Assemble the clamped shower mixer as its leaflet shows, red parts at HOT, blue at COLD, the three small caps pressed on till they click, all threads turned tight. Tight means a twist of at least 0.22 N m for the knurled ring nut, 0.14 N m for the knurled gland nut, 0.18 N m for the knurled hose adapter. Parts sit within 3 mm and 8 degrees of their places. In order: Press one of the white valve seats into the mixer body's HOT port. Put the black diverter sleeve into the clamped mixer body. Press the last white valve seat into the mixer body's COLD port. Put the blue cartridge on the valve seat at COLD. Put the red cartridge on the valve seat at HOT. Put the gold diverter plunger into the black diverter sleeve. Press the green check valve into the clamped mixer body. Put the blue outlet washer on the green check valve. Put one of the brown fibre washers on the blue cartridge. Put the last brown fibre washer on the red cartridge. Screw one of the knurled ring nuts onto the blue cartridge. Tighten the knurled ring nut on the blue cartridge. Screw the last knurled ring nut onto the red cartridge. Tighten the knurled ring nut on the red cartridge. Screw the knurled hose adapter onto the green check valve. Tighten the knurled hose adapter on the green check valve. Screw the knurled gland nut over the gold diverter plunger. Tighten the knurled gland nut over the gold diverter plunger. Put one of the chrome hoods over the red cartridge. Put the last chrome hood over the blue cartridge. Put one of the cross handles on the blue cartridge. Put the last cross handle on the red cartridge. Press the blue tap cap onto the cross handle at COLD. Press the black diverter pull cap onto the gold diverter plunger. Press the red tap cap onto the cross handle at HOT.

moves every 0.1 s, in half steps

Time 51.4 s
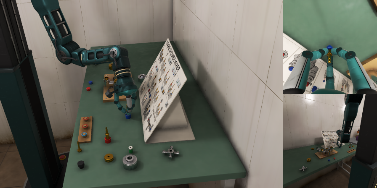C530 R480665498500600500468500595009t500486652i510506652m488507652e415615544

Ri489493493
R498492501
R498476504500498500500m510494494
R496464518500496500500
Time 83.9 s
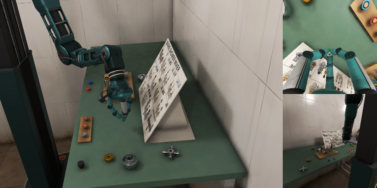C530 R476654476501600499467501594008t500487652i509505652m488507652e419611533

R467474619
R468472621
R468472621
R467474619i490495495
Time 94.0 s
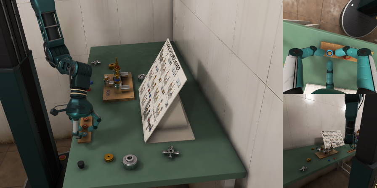C530 R438669465500600499519501598031t500476637i521512637m479512637e405616538

R500520500
R500510500
hold
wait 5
R500498500
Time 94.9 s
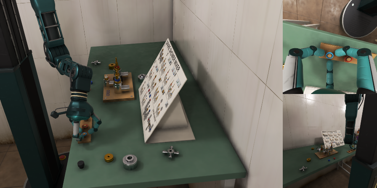C530 R438671465500600499519501598031t500476637i521512637m479512637e405616538

hold
hold
hold
Rt500505500i495497500m505497500
hold
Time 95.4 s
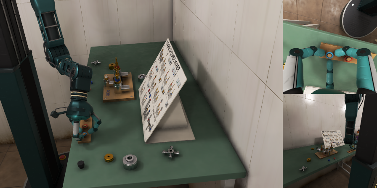C530 R438671465500600499519501598027t500478637i519511637m481511637e405616538

hold
Rt500504500i495497500m505497500
Ri495497500m505497500
Rt500504500i495497500
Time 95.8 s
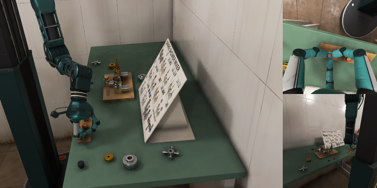C530 R438671465500600499519501598015t500483637i513508637m487508637e405616538

Rt500504500i495497500m505497500
Rt500501499i498499498m502499498
Rt500503497i495497496m505497496
Ri495497495m505497495
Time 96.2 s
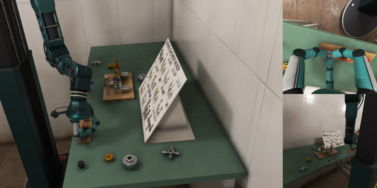C530 R438670465500600499519501598014t500483637i513507637m487507637e405616538

R500498500
R500490503
R500484507
R503484510
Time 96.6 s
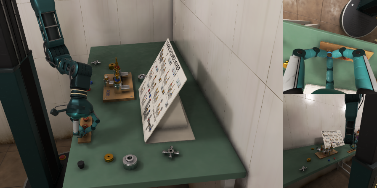C530 R438668466500600499519501598014t500483637i513507637m487508637e404616538

R503484522
R505484541
R509484567
R512484592502496499500
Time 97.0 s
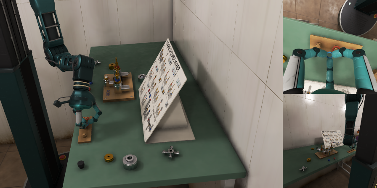C530 R440665477500600499519501598014t500483637i513507637m487508637e402617544

R512486610502494499500
R513488618503492500500
R515488622503486500500
R515486622503482500500
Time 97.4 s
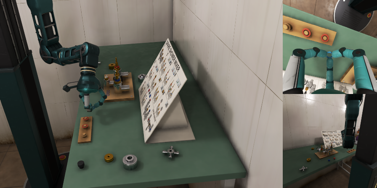C530 R443662503500600499510501599014t500483637i513507637m487507637e392618555

R515486622503478500500
R515486622503474500500
R515486622503468500500
R516488623503464500500
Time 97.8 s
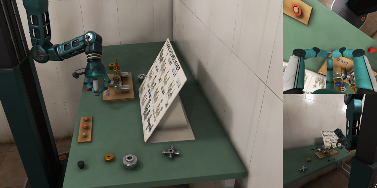C530 R446658529500600499489501599014t500483637i513507637m487507637e382617557

R516488623503460500500
R516486623504458499500
R515488617504460499500
R514490606503462500500
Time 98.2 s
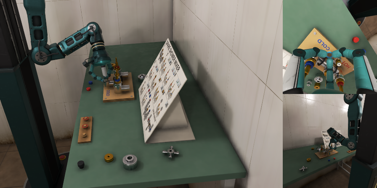C530 R449656554500600499461501592014t500483637i513507637m487507637e381617551

R511496585503470500500
R510500562503478500500
R505502538503488500500
R503500518
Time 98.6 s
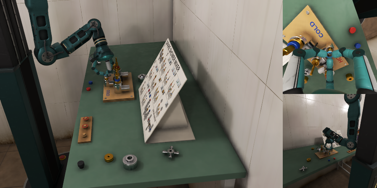C530 R450655566500600499449501586014t500483637i513507637m487508637e386618551

R502500503503498500500
R502500499
hold
R498502501499500498500
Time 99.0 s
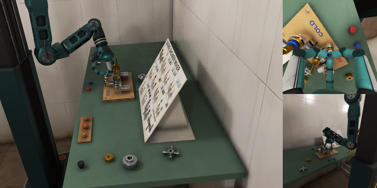C530 R450655566500600500448500586014t500483637i513507637m487508637e386618551

R497504502498500497500
R497508502497500495500
R498510501
R500512500
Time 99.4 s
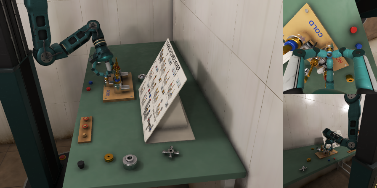C530 R450657566503600499448503585014t500483637i513507637m487508637e385618550

R500512500
R500510500
hold
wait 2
Rt500501499i498498498m502498498
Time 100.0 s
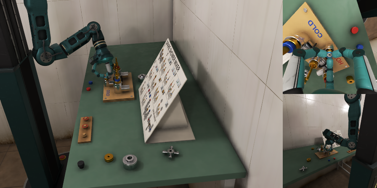C530 R450659566503600499448503586014t500483637i513507637m487508637e385617549

R500498500t500499500i499500500m501500500
Ri501501500m499501500
Rt500498500i502501500m498501500
Rt500497500i505503500m496503500
Rt500493500i508505500m492504500
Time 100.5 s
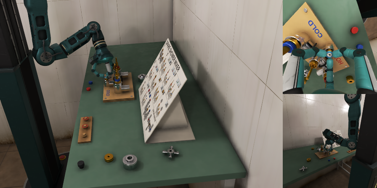C530 R450658566503600499448503585018t500481637i515508637m485508637e385617549

hold
hold
Rt500499500
hold
hold
